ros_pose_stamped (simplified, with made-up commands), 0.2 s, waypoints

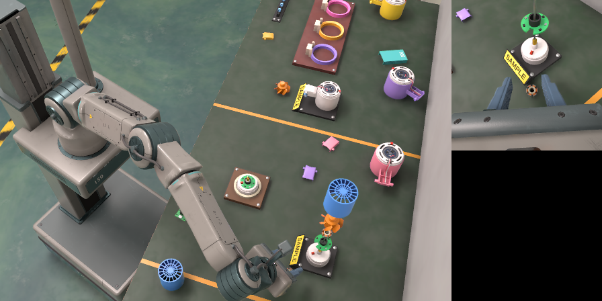R 783 -7 57, 18 69 -70, 96 -27 -1, 46. Base. Camera 925 -451 1140, -34 46 -82, 80 60 0
pose: {position: {x: 0.7831, y: -0.0073, z: 0.0569}, orientation: {x: -0.735, y: -0.556, z: -0.306, w: 0.239}}
gripper: {position: 0.0462}
base: {forward: 0.0000, left: 0.0000, turn_left: 0.000}

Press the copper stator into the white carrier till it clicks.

pose: {position: {x: 0.7902, y: -0.0101, z: 0.0411}, orientation: {x: -0.733, y: -0.557, z: -0.312, w: 0.236}}
